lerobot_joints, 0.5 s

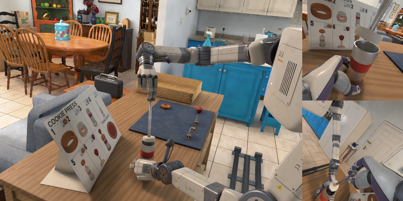R joints 66 45 -65 82 -51 74 105, 534 -127 318, -8 38 -92, -19 90 39, 3, tips 15 38 124, 24 55 125, 6 57 125, -10 43 56, -22 41 51. L joints 26 16 -62 73 26 -17 68, 525 -85 19, -4 -74 -67, -100 5 0, 58, tips 16 -10 124, 24 -84 126, 6 -83 125, -11 -43 56, -22 -42 51. Torso joints 791. Base. Camera 483 718 656, 5 -92 -38, -99 -9 8
{"right_j1.pos": 66.1, "right_j2.pos": 44.7, "right_j3.pos": -65.4, "right_j4.pos": 82.2, "right_j5.pos": -50.5, "right_j6.pos": 74.3, "right_j7.pos": 105.3, "right_grip.pos": 3, "right_thumb_x.pos": 15.3, "right_thumb_y.pos": 38.2, "right_thumb_z.pos": 124.0, "right_index_x.pos": 23.7, "right_index_y.pos": 55.2, "right_index_z.pos": 124.7, "right_middle_x.pos": 6.0, "right_middle_y.pos": 57.1, "right_middle_z.pos": 124.9, "right_ring_x.pos": -10.2, "right_ring_y.pos": 42.6, "right_ring_z.pos": 56.1, "right_little_x.pos": -21.9, "right_little_y.pos": 41.4, "right_little_z.pos": 51.1, "left_j1.pos": 25.9, "left_j2.pos": 15.8, "left_j3.pos": -61.9, "left_j4.pos": 73.4, "left_j5.pos": 25.5, "left_j6.pos": -17.4, "left_j7.pos": 68.0, "left_grip.pos": 61, "left_thumb_x.pos": 16.4, "left_thumb_y.pos": -10.0, "left_thumb_z.pos": 124.5, "left_index_x.pos": 24.1, "left_index_y.pos": -83.5, "left_index_z.pos": 125.5, "left_middle_x.pos": 6.3, "left_middle_y.pos": -83.3, "left_middle_z.pos": 125.0, "left_ring_x.pos": -10.5, "left_ring_y.pos": -42.9, "left_ring_z.pos": 56.1, "left_little_x.pos": -22.0, "left_little_y.pos": -41.6, "left_little_z.pos": 50.9, "t1.pos": 791.3, "forward.pos": 0.0, "left.pos": 0.0, "turn_left.pos": 0.0}

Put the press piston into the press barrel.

{"right_j1.pos": 65.0, "right_j2.pos": 45.0, "right_j3.pos": -65.4, "right_j4.pos": 81.0, "right_j5.pos": -50.4, "right_j6.pos": 74.7, "right_j7.pos": 103.3, "right_grip.pos": 0, "right_thumb_x.pos": 15.5, "right_thumb_y.pos": 46.7, "right_thumb_z.pos": 120.8, "right_index_x.pos": 22.7, "right_index_y.pos": 50.9, "right_index_z.pos": 123.1, "right_middle_x.pos": 5.8, "right_middle_y.pos": 51.2, "right_middle_z.pos": 122.0, "right_ring_x.pos": -10.6, "right_ring_y.pos": 42.2, "right_ring_z.pos": 56.6, "right_little_x.pos": -21.2, "right_little_y.pos": 40.6, "right_little_z.pos": 51.8, "left_j1.pos": 26.0, "left_j2.pos": 15.8, "left_j3.pos": -62.0, "left_j4.pos": 73.3, "left_j5.pos": 25.7, "left_j6.pos": -17.5, "left_j7.pos": 68.0, "left_grip.pos": 45, "left_thumb_x.pos": 17.4, "left_thumb_y.pos": -42.0, "left_thumb_z.pos": 118.5, "left_index_x.pos": 22.7, "left_index_y.pos": -67.3, "left_index_z.pos": 123.6, "left_middle_x.pos": 5.9, "left_middle_y.pos": -70.3, "left_middle_z.pos": 122.9, "left_ring_x.pos": -10.7, "left_ring_y.pos": -43.2, "left_ring_z.pos": 56.0, "left_little_x.pos": -21.7, "left_little_y.pos": -41.6, "left_little_z.pos": 50.9, "t1.pos": 791.3, "forward.pos": 0.0, "left.pos": 0.0, "turn_left.pos": 0.0}
